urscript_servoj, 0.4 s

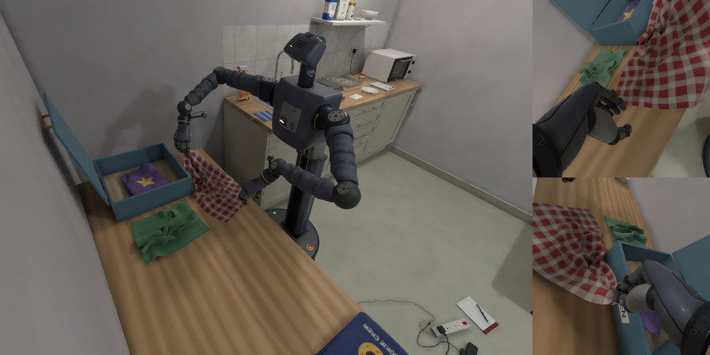R joints 89 76 -108 100 114 -41 -45, 494 -338 940, 1 2 -100, 59 81 2, 0, tips 15 42 124, 21 50 126, 4 45 125, -12 47 122, -28 49 109. L joints 64 50 -99 133 21 -63 68, 393 94 888, 3 -1 -100, -86 51 -3, 27, tips 15 -26 124, 21 -68 125, 4 -68 125, -13 -69 122, -28 -71 109. Torso joints 741. Base. Camera 915 763 1690, -53 -58 -62, -78 62 9
servoj([1.5479, 1.3274, -1.8764, 1.7517, 1.9833, -0.7092, -0.7835]) # right
rq_move(255) # right
set_thumb([0.015, 0.042, 0.124]) # right
set_index([0.021, 0.050, 0.126]) # right
set_middle([0.004, 0.045, 0.125]) # right
set_ring([-0.012, 0.047, 0.122]) # right
set_little([-0.028, 0.049, 0.109]) # right
servoj([1.1176, 0.8755, -1.7335, 2.3233, 0.3728, -1.0912, 1.1940]) # left
rq_move(182) # left
set_thumb([0.015, -0.026, 0.124]) # left
set_index([0.021, -0.068, 0.125]) # left
set_middle([0.004, -0.068, 0.125]) # left
set_ring([-0.013, -0.069, 0.122]) # left
set_little([-0.028, -0.071, 0.109]) # left
set_torso([0.741])
set_base([0.000, 0.000, 0.0000])

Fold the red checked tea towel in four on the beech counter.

servoj([1.5538, 1.3152, -1.8589, 1.7219, 2.0089, -0.7424, -0.8109]) # right
set_thumb([0.022, 0.084, 0.098]) # right
set_index([0.018, 0.024, 0.112]) # right
set_middle([0.005, 0.034, 0.117]) # right
rq_move(181) # left
set_thumb([0.015, -0.025, 0.124]) # left
set_little([-0.028, -0.070, 0.109]) # left
set_base([0.000, 0.000, 0.0002])
